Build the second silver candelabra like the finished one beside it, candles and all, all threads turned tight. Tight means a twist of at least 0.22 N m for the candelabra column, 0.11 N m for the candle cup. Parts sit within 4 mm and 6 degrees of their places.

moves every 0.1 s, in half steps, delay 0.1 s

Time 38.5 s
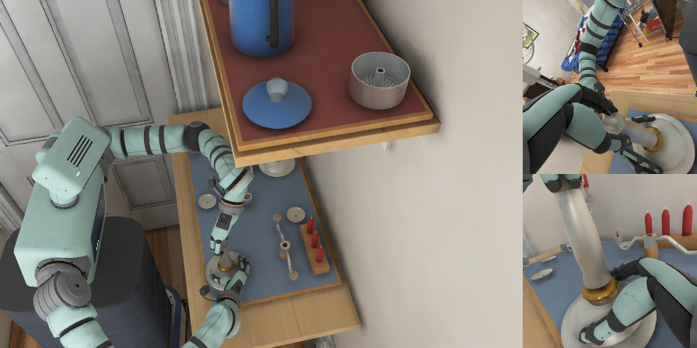C550 R464807416456550575584493554080t513493603i520589604m505590605e414782317 L464773416500600501519499598036t514486605i520437606m505437605e443750504

L496496502499394499500t499501500
L497496500499394499500e489438514
L497496500499392501500
L499496501499392501500
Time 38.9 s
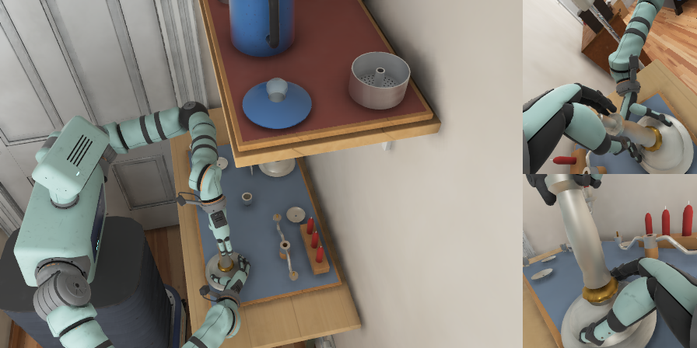C550 R464807416456550575584493554080t513493603i520589604m506590605e414782317 L464773416500600501441499581040t513487605i520435606m505435605e440735507

L497496500500392500500
L497496500500390500500
L499496499501390499500
L499496501501392499500t500494500i500505500m500505500
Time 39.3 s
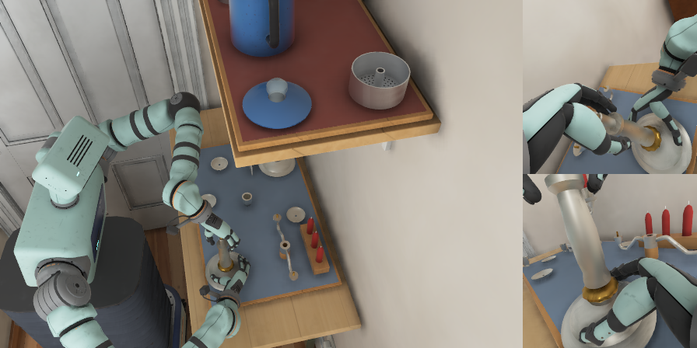C550 R464807416456550574584493554080t513493603i520589604m505590605e414782317 L463773416499600500401499511040t513487605i520435606m505435605e435716490

L499496501501392499500
Rm498497501 L499496501501412499500i500505500
L497496500500458500500t500495500i500505500m500505500
L496498502500512500500t500499500i500501500m500501500
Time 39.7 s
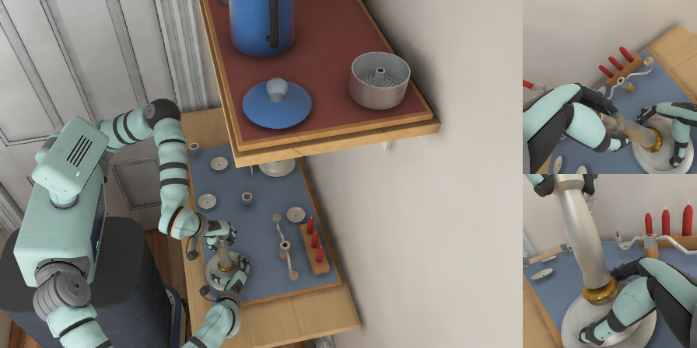C550 R464807416456550575584493554080t513493603i520589604m505590605e414782317 L464773416501600500417501445030t513482605i520439606m505439605e426707472

L496498504500562500500t500496499i500503499m500502499e536530564
Rt496502499 L497498503500594503500t500492498i500504499m500504499
L497498503499604501500t500491498i499506499m500505499
L497498500497606500500t500490498i499506499m500506499
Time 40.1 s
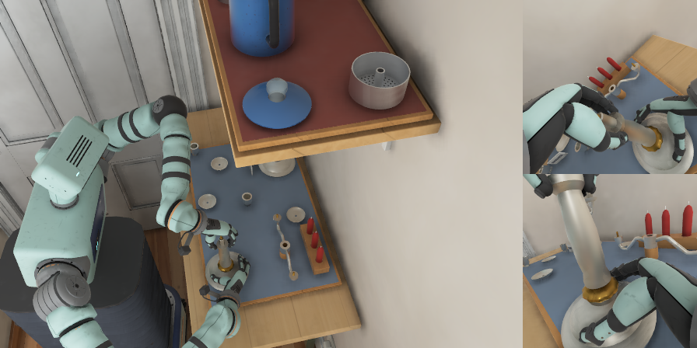C550 R464807416456550575584493554080t513493602i520589604m505590605e414782317 L464773416499600500400500493026t513479604i520440605m505440605e435717491

L497498500500606500500i499507499
L499498501500608500500
L499498501500608500500i500506499
Rm499496500 L499498501500608500500
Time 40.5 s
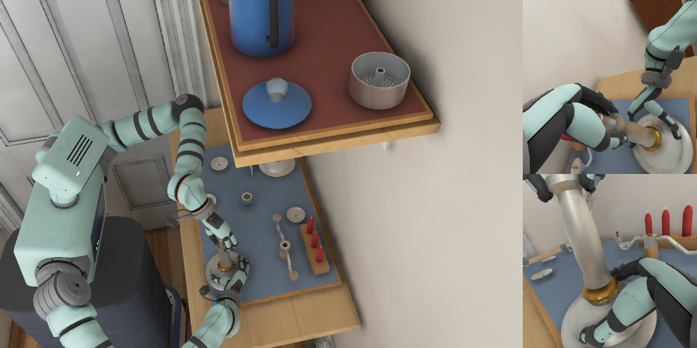C550 R464807416456550575584493554080t513493602i520589604m505590605e414782317 L464773416500600500427500568026t513479604i520442605m505441605e440736507

L499498501500608500500
L499498501500608500500
L500498500500608500500
Rt497502500 L500498500500608500500t500494499i499503499m500502499
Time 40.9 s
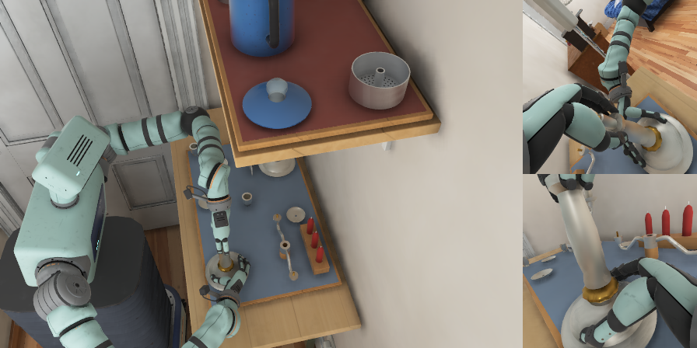C550 R464807416456550574584493554080t513492602i520589604m505590605e414782317 L464773416500600501500499600026t513480605i520442606m505441605e443749504

L497498500499608499500t500499500i500501500m499500500
L497498500499588499500t499501500i500499500m500499500
Rm499497501 L497498500501542499500t499501500i500498500m500498500
L499498501503490497500t499501500i500497500m500497500
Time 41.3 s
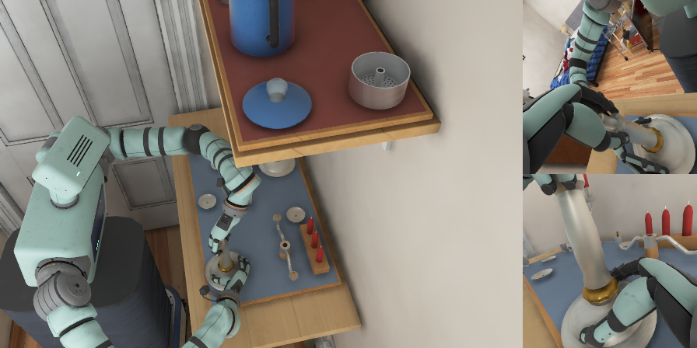C550 R464807416456550575584493554080t513492602i520589604m505590605e414782317 L464773416499600499563502577029t514482605i520441606m505441605e444750491

L497498503503440497500t499502500i500497500m500496500
L497498503501406499500t499505499i500494500m500495500
L497498503500394500500
L497496503500392500500e489470555
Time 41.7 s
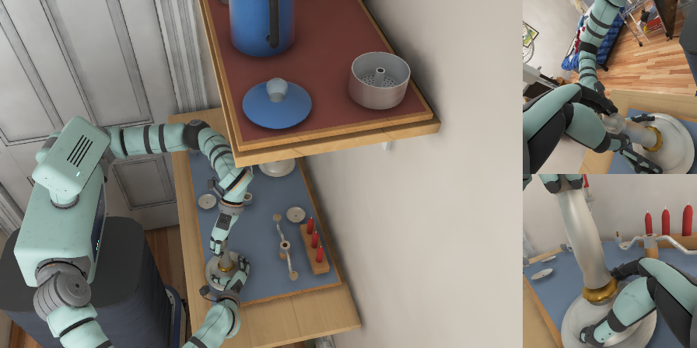C550 R464807416456550575584493554080t513493602i520589604m505590605e414782317 L464773416500600501518499598037t513485605i520436606m505436605e443748504

L497496503500394500500t500501500i500499500
L497498500499394499500
L497498500499392499500m501500500
L497496500499392501500
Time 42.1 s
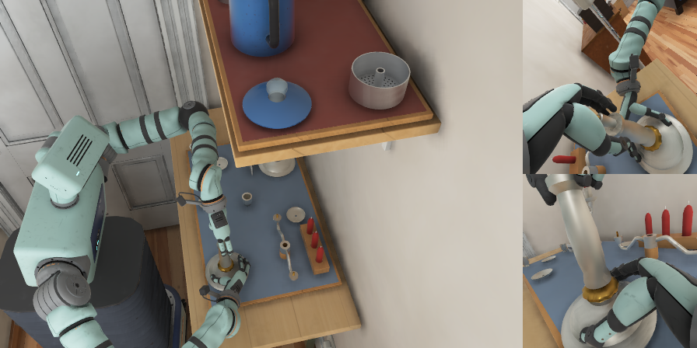C550 R464807416456550575584493554080t513493602i520589604m505590605e414782317 L464773416500600501440499580041t513487604i520434606m505434605e440734507

Rm499496501 L497496500499392501500
L499496501500392500500
L499496501501392499500
L499496499501392499500t500495500i500506500m500505500
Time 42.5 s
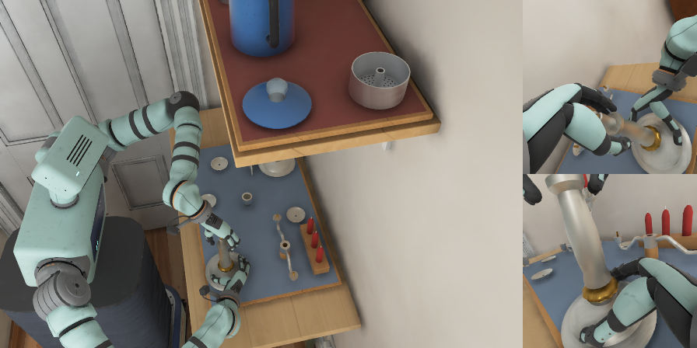C550 R464807416456550575584493554080t513493602i520589604m506590605e414782317 L464773416499600500401499511041t513487604i520434606m506434605e434715490

L497496500501390499500
L499494501501412499500i500506500m500505500
L497494500500456500500t500496500i500505500m500505500
Rm498496501 Lt500496500m500502500
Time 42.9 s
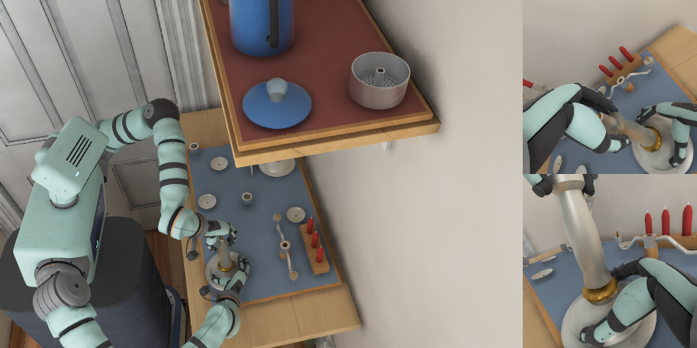C550 R464807416456550575584493554080t513493602i520589604m506590605e414782318 L464773416501600500417501444031t513483604i520440606m506439606e426706472

Li500501499m500500499
L496498502t499500500i499503499m500502499
L496498502500504500500t500496499i499505499m499504499
L496498502501536501500t500492498i499507499m499507499
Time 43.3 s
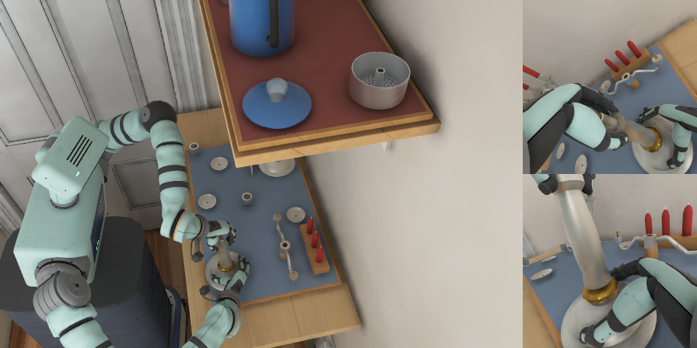C550 R464807416456550575584493554080t513493602i520589604m505590605e414782317 L464773416500600500418500443028t513481604i520441605m506439605e426706472

L496498502501580501500t501491498i499508499e545540581
L497498503499604501500t500492498m500506498
L497498503497608500500i499508498
L496498502499610499500
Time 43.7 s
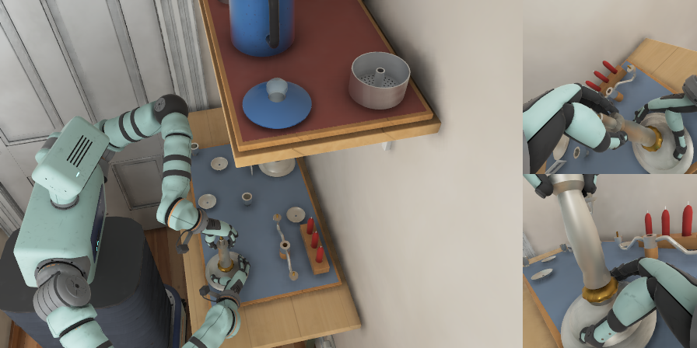C550 R464807416456550575584493554080t513492602i520589604m505589605e414782317 L464773416499600500400499500026t513480604i520442606m505441605e435717493

L497498503500610500500
L497498503499610501500
L497498503499610501500
L500498503497608500500
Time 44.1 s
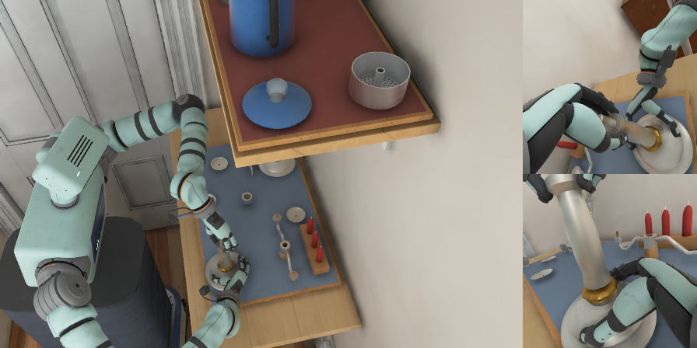C550 R464807416456550575584493554080t513492602i520589604m505589605e414782317 L463773416500600501433499574025t513480604i520443605m505441605e440737508

Rm498497500 L500498503497608500500
L500498503500608500500
L501498501500608500500t499492498i499504499m500504499
L501498501500608500500t499497500i500502500m500501500
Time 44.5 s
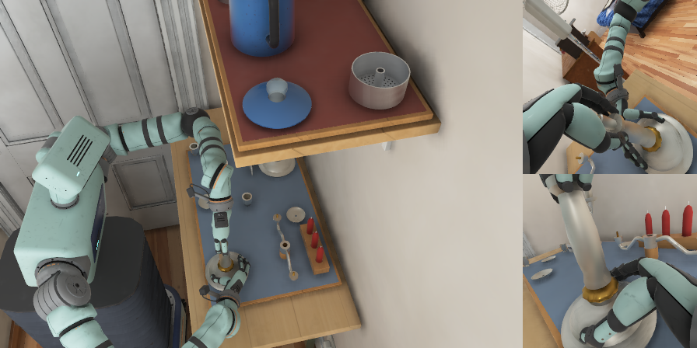C550 R464807416456550575584493554080t513493602i520589604m505590605e414782317 L464773416500600501509499600026t514480604i520443605m505442605e443749502

L499496501500606500500t499500500i500499500m500499500
Rm499497501 L500496500499570499500t499501500i500499500m500499500
L500498500500522500500t499502500i500498500m500498500
L497498503503468500500t499502500i500498500m500497500
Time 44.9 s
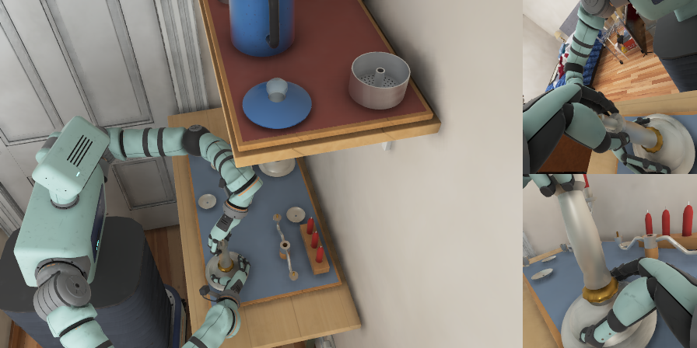C550 R464807416456550575584493554080t513493602i520589604m505590605e414782317 L464773416500600499565501576029t514482604i521441605m505441605e444750491

L497498503501422499500t500504500i500495500m500495500
L497498506500400497500t500505500i500494500
L496496504500394500500t500503500m500497500
L497496500500394500500t499501500e489460547
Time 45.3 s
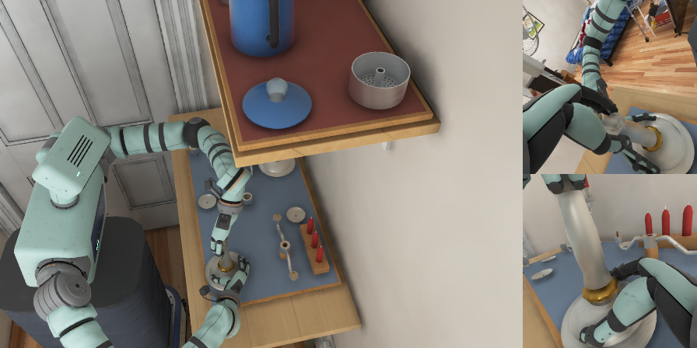C550 R464807416456550575584493554080t513493602i520589604m505590605e414782317 L464774416500600501511499599038t513487604i521436605m505436605e442747505

L497498500499394499500m500499500
L499498501497394500500
L499496501499394501500
L497496500500394500500
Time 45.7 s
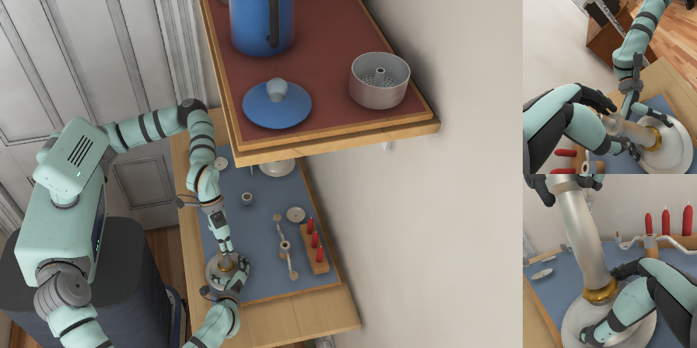C550 R464807416456550575584493554080t513493602i520589604m505590605e414782317 L464774416500600500435500576040t513487604i521435605m505435605e439732507

L497496500500392500500
L497496500500392500500
L499496501501392499500t500498500i499502500m500501500
L499496501501392499500t500495500i499506500m500505500
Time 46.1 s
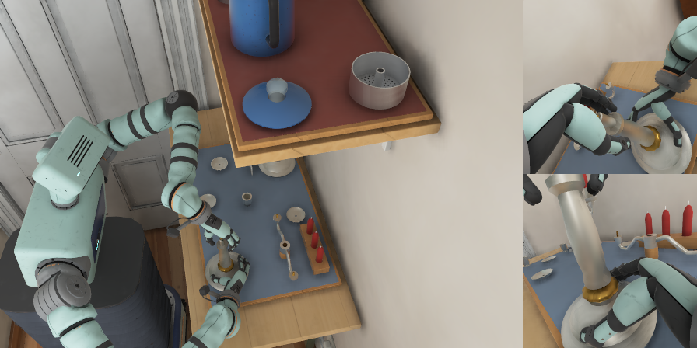C550 R464807416456550575584493554080t513493602i520589604m505590605e414782317 L463774416499600500400499505040t513487604i521435605m505435605e433713488

L499496501501394499500t500495500
L497496500501430499500t500495500i500506500m500505500
L497496500500478500500t500496500i500504500m500505500
L497498503500532503500t500496500i500501500m501500500
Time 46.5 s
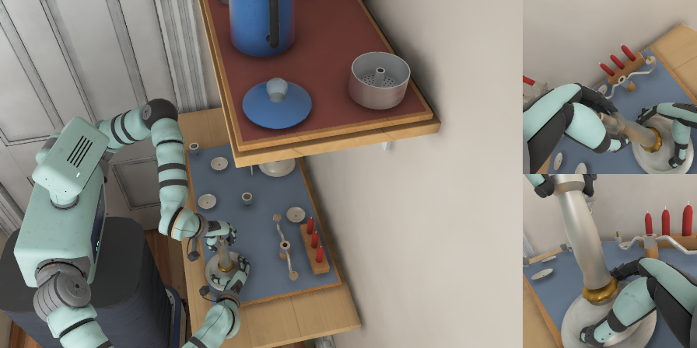C550 R464807416456550575584493554080t513493602i520589604m505590605e414782317 L464773416501600500416501446030t513482604i520440606m505439605e426706473

L497498503501578501500t500499500i500502500m500501500e543538580
L497498503500600500500t500496499i500504499m500502499
L497498503499604501500t500492498i499507498m500505498
L496498502499606501500t500491498m500505498
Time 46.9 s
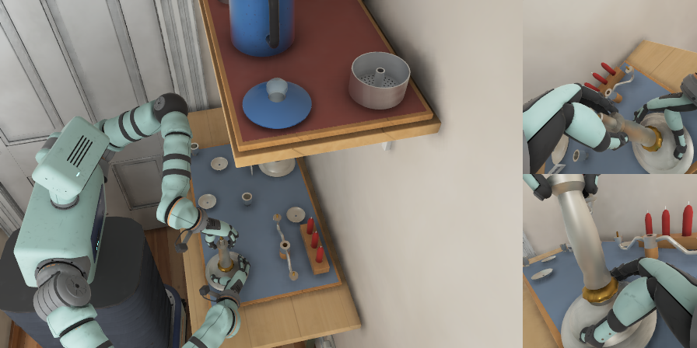C550 R464807416456550575584493554080t513493602i520589604m505590605e414782317 L464773416500600500400500503027t513480604i520441606m505440605e435717493

L499498501499608501500t500491498i499507499m500506499
L499498501499606501500
L497498503499606499500
L499498501499606499500
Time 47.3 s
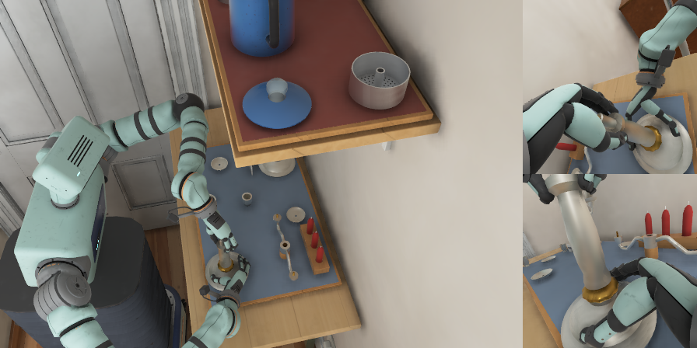C550 R464807416456550575584493554080t513492602i520589604m505590605e414782317 L464773416500600501433499574026t513480604i520442606m505441605e440736508

L499498501500608500500
L499498501500608500500
L500498500500608500500t500491498m500504498
L500498500500606500500t500496499i500502499m500501499
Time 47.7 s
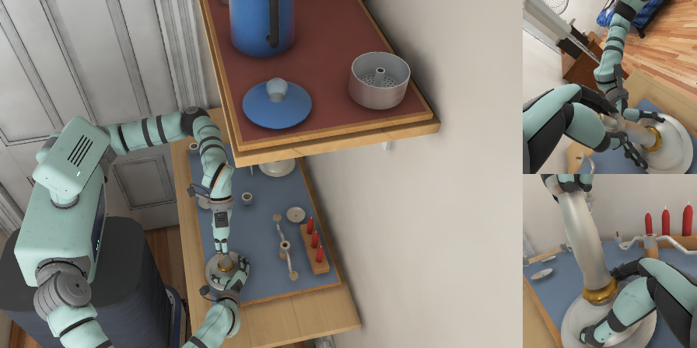C550 R464807416456550575584493554080t513493602i520589604m505590605e414782317 L464773416500600500509500600026t513480604i520442606m505442605e443749503

L499498501500604500500t499500500i500499500m500499500
L497498500499570499500t499501500m500498500
L497496500500522497500t499502500i500498500m500498500
L497496503503468497500t499501500i500497500m500497500
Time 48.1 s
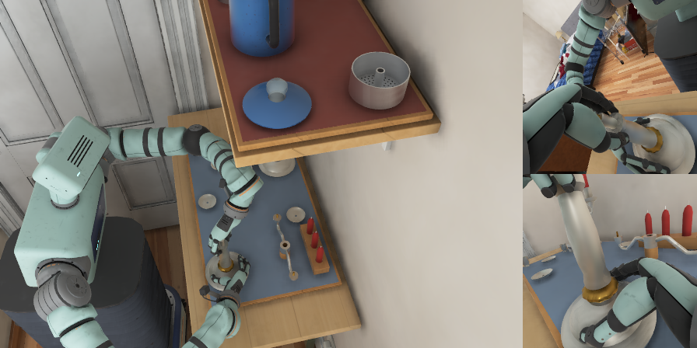C550 R464807416456550575584493554080t513493602i520589604m505590605e414782317 L464773416499600499564502577029t514483605i520441606m505440605e444750491

L497498503503422500500t499503500i500495500m500495501
L497498503501400499500t500505500i500494500m500495500
L497498503501394499500t500504500
L497496503499394499500t500502500
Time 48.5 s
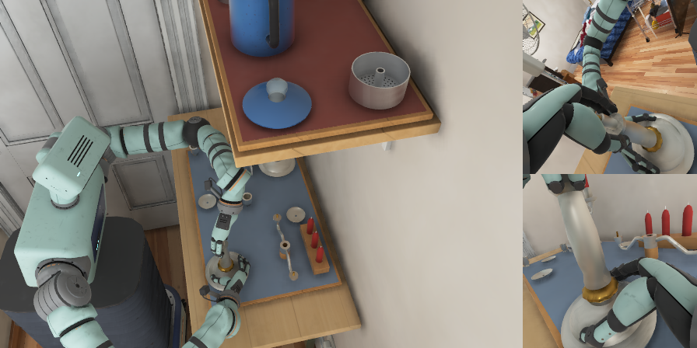C550 R464807416456550575584493554080t513493602i520589604m505590605e414782317 L464773416500600501510499599038t513486605i520435606m505435605e442746506

L497496503499394499500e487442526
L496498502499394501500
L497498500499394501500i500501500
L499496499500394500500
